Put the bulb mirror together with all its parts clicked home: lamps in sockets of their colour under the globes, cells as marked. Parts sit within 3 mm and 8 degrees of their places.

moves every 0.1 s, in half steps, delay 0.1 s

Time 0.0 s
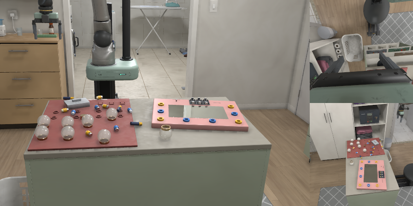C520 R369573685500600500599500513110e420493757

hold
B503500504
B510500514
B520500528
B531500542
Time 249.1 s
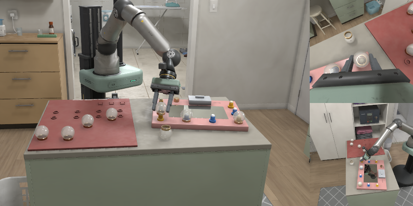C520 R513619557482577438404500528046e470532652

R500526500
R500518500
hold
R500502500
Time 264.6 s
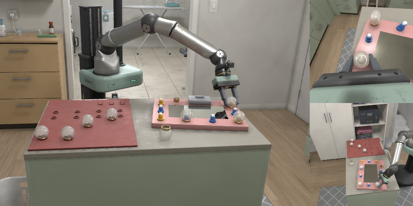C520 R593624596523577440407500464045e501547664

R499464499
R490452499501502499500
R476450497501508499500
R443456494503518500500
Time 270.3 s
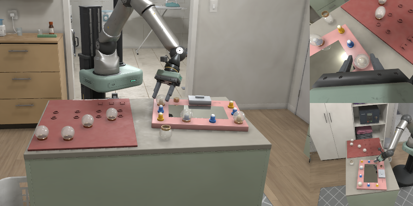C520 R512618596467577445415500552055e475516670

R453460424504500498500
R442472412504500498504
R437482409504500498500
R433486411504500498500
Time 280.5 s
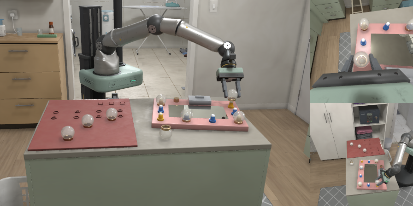C520 R592617596507577437401500489047e508551670

R500528500
R500522500
R499516499
R499510499
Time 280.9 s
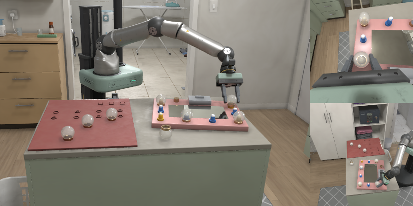C520 R592622596507577437401500489047e509552670

R500504500
hold
hold
R500508500e498506493
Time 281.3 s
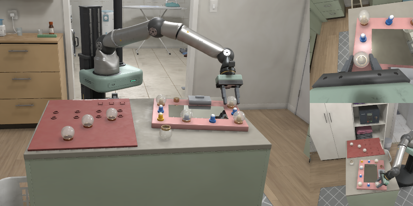C520 R592623596507577437401500489047e509553670

R500518500
R499522499
R500528500
R500530500
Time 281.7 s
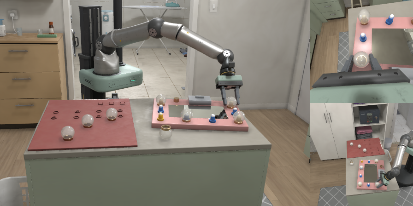C520 R592624596507576435401501489047e509554669

R500528500501500501500
R500514500
R500500500
R500498500
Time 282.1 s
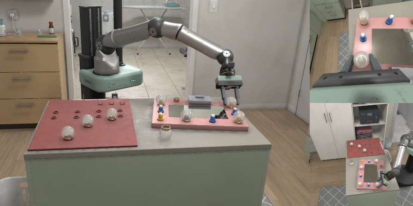C520 R592624596507576436401500490047e509553669

R500496500
hold
R500498500
R500498500
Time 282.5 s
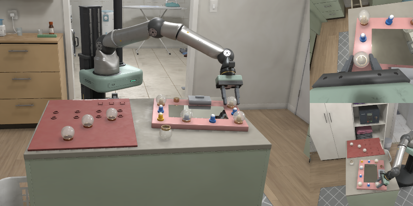C520 R592624596507577436401500490047e509553669

R500486500
R500472500
R501456496500498500500
R501446487503492500500
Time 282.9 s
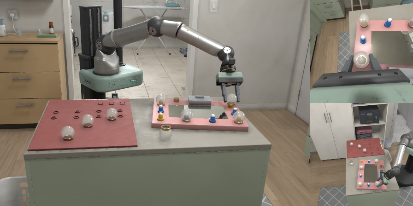C520 R592618596507577436401500489047e508551669

R501450460504478501500
R501466433504464501500
R502488423501460499500
R501500431497462497500
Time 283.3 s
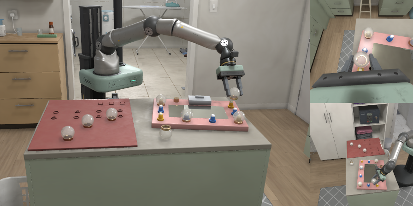C520 R593610583521578441406500467047e502552662

R501514449497472497500
R499524466497482497500
R499522486
R498514496
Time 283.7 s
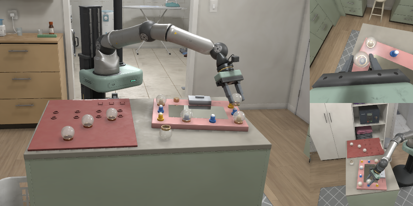C520 R592614575531577444412500453047e499556657

R500506500
R500504500
hold
hold
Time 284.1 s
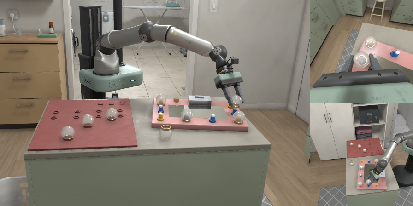C520 R592615575530577443412500453047e499556657

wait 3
R500512500
R500524500
R500530500
R500528500
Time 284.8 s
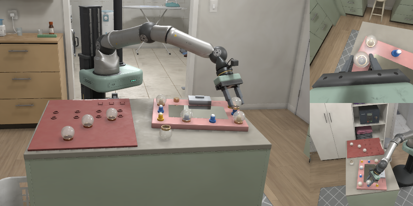C520 R592618575530577443412500453047e499558656

R500524500
R500518500
hold
hold
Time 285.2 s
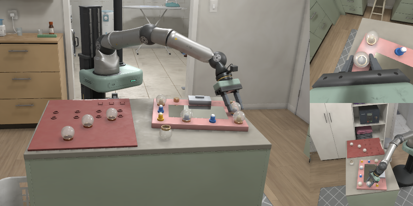C520 R592623575530577444412500453047e500559656

hold
R500510500
R500520500
R500524500
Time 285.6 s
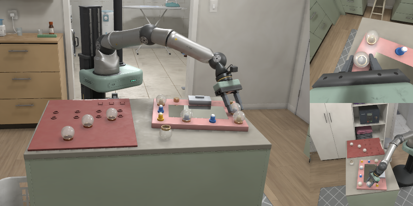C520 R592624575531577443412500453047e500560656

R500530500
hold
hold
R500514500
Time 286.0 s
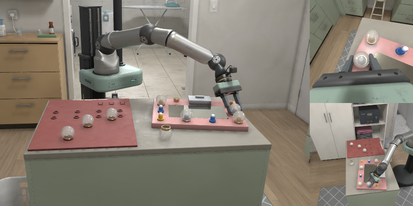C520 R592624575531575442412501453047e500559656

R500500500
R500496500
hold
hold
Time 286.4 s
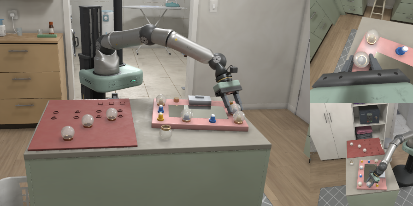C520 R592624575530577443412500453047e500560656

hold
R500484500
R500468500
R496456499500502500500
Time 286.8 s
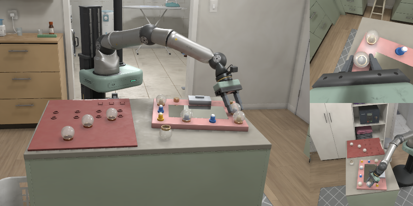C520 R592621575530577443412500453047e500558656

R486452495500504500500
R457456482501512501500e473468491
R429466470501520501500
R412478463503524500500
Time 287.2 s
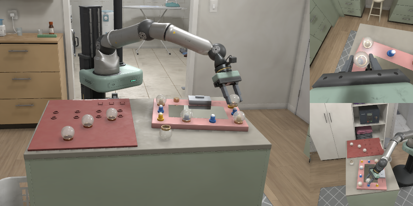C520 R586612573526577442409500459047e494551655

R405484464501526501500
R400488467501528501500
R400492470501530501500
R398494472501530501500
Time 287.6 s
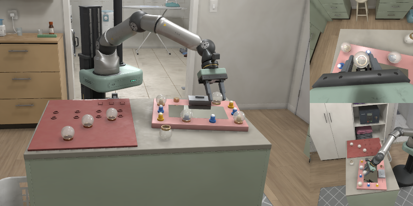C520 R564608565514578438402500478047e485541654

R398498475501528501500
R396498478500528500500
R396500480500530500500
R397504485499530501500
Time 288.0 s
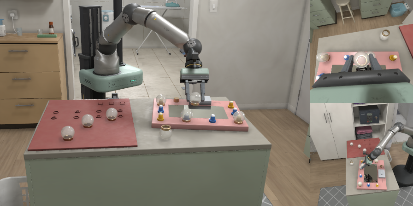C520 R541608559500578437400501501047e477533655

R399508489499528501500e469478501
R408510491499526501500
R419514494499524501500
R443520497499518501500
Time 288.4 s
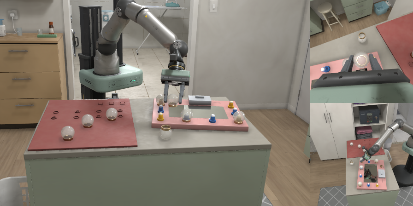C520 R520610557486577438402500522047e471529655

R460524499500512500500
R482522499
R494516500
R500510500
